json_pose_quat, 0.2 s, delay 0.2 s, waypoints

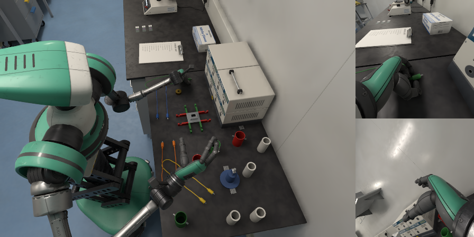R 503 -68 342, 8 98 16, 92 -14 37, 96, tips 15 -12 123, 21 106 124, 4 106 125, -13 107 122, -28 104 102. L 445 559 -3, 49 22 -84, 41 -91 0, 13, tips 17 -27 106, 17 -67 107, 7 -43 74, -10 -40 66, -21 -39 60. Base. Camera 474 -457 1016, -6 58 -82, 100 9 -1
{"right": {"position": [0.503, -0.068, 0.342], "rotation": [0.398, -0.383, -0.523, -0.649], "gripper": 0.096, "thumb": [0.015, -0.012, 0.123], "index": [0.021, 0.106, 0.124], "middle": [0.004, 0.106, 0.125], "ring": [-0.013, 0.107, 0.122], "little": [-0.028, 0.104, 0.102]}, "left": {"position": [0.445, 0.559, -0.003], "rotation": [0.058, -0.938, -0.203, -0.273], "gripper": 0.013, "thumb": [0.017, -0.027, 0.106], "index": [0.017, -0.067, 0.107], "middle": [0.007, -0.043, 0.074], "ring": [-0.010, -0.040, 0.066], "little": [-0.021, -0.039, 0.060]}, "base": [0.000, 0.000, 0.000]}

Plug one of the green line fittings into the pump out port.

{"right": {"position": [0.504, -0.069, 0.342], "rotation": [0.398, -0.389, -0.523, -0.646]}, "left": {"position": [0.447, 0.559, -0.005], "rotation": [0.057, -0.937, -0.201, -0.278], "gripper": 0.004, "thumb": [0.018, -0.033, 0.106], "index": [0.019, -0.058, 0.107], "middle": [0.007, -0.043, 0.073], "ring": [-0.010, -0.041, 0.066]}}
